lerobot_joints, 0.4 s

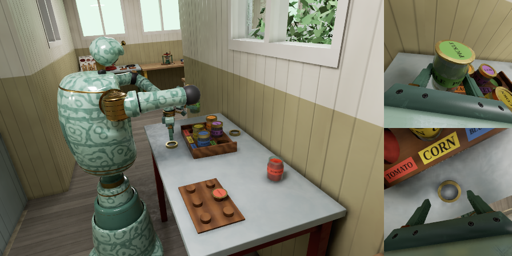R joints 98 13 -109 108 -119 86 -84, 373 -9 71, 0 -1 -100, -44 -90 1, 88. L joints 94 41 -111 112 12 -55 -66, 596 105 170, 87 -36 -34, -39 -92 0, 67. Torso joints 351. Base. Camera -106 -1216 662, 42 82 -40, 88 -48 -6
{"right_j1.pos": 97.8, "right_j2.pos": 12.5, "right_j3.pos": -108.5, "right_j4.pos": 107.6, "right_j5.pos": -119.2, "right_j6.pos": 86.5, "right_j7.pos": -83.6, "right_grip.pos": 80, "left_j1.pos": 93.5, "left_j2.pos": 41.5, "left_j3.pos": -111.4, "left_j4.pos": 112.3, "left_j5.pos": 12.1, "left_j6.pos": -55.1, "left_j7.pos": -65.8, "left_grip.pos": 61, "t1.pos": 351.2, "forward.pos": 0.0, "left.pos": 0.0, "turn_left.pos": 0.0}

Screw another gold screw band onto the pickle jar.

{"right_j1.pos": 95.5, "right_j2.pos": 12.1, "right_j3.pos": -110.4, "right_j4.pos": 106.4, "right_j5.pos": -121.2, "right_j6.pos": 84.2, "right_j7.pos": -83.5, "right_grip.pos": 80, "left_j1.pos": 93.5, "left_j2.pos": 41.5, "left_j3.pos": -111.3, "left_j4.pos": 112.5, "left_j5.pos": 12.0, "left_j6.pos": -55.2, "left_j7.pos": -65.7, "left_grip.pos": 50, "t1.pos": 351.4, "forward.pos": -0.1, "left.pos": 0.2, "turn_left.pos": 0.0}
